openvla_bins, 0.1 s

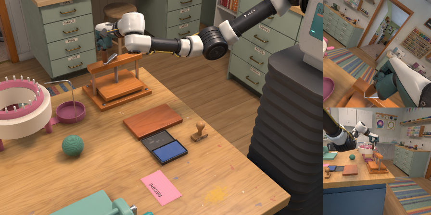R -233 -225 1421, -32 62 71, -63 -70 33, 0, tips 21 44 81, 17 48 125, 6 43 74, -10 40 67, -22 39 60. Camera 946, 2 -79 -62

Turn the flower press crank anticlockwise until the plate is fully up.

140 133 124 128 128 128 0 128 128 128 128 128 128 128 128 128 128 128 128 128 128 128
